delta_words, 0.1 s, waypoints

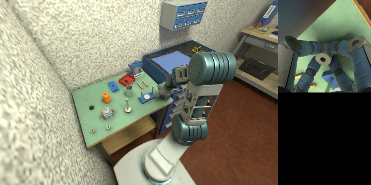R 177 654 574, -6 91 40, -83 18 -53, 21, tips 0 -19 156, 20 0 157, 0 20 157, -20 0 157. Base. Camera 1533, 0 74 67, 100 0 0

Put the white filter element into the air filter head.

R up 2 ccw 1 close 15t500506497i488500494m500489494r511500495 B500500500
